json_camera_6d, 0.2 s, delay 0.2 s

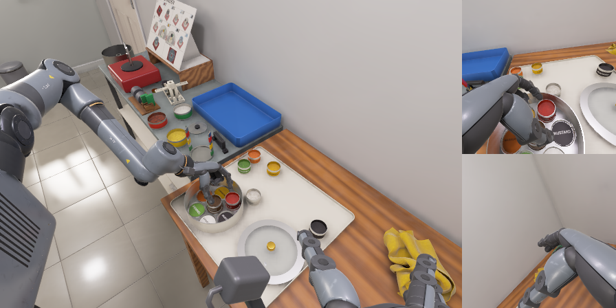R 141 111 280, 32 -30 90, 94 21 -26, 96, tips 17 -13 122, 29 106 123, 6 107 125, -18 107 121. L -35 117 808, 37 85 38, -62 53 -59, 40, tips 16 -7 124, 27 -85 125, 6 -44 74, -13 -40 67. Base. Camera 1543, -5 -71 -70
{"right": {"position": [0.141, 0.111, 0.280], "rotation": [0.112, -0.929, -0.352, 0.941, 0.214, -0.264], "gripper": 0.096, "thumb": [0.017, -0.013, 0.122], "index": [0.029, 0.106, 0.123], "middle": [0.006, 0.107, 0.125], "ring": [-0.018, 0.107, 0.121]}, "left": {"position": [-0.035, 0.117, 0.808], "rotation": [0.698, 0.020, -0.715, -0.615, 0.527, -0.586], "gripper": 0.040, "thumb": [0.016, -0.007, 0.124], "index": [0.027, -0.085, 0.125], "middle": [0.006, -0.044, 0.074], "ring": [-0.013, -0.040, 0.067]}, "base": [0.000, 0.000, 0.000]}

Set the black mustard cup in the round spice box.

{"right": {"position": [0.141, 0.110, 0.281], "rotation": [0.113, -0.929, -0.352, 0.941, 0.214, -0.263], "gripper": 0.096, "thumb": [0.017, -0.013, 0.122], "index": [0.029, 0.106, 0.124], "middle": [0.006, 0.107, 0.125], "ring": [-0.018, 0.107, 0.121]}, "left": {"position": [0.058, 0.131, 0.779], "rotation": [0.665, 0.131, -0.735, -0.685, 0.501, -0.530], "gripper": 0.041, "thumb": [0.016, -0.007, 0.124], "index": [0.027, -0.085, 0.125], "middle": [0.006, -0.044, 0.074], "ring": [-0.013, -0.040, 0.067]}, "base": [0.000, 0.000, 0.000]}
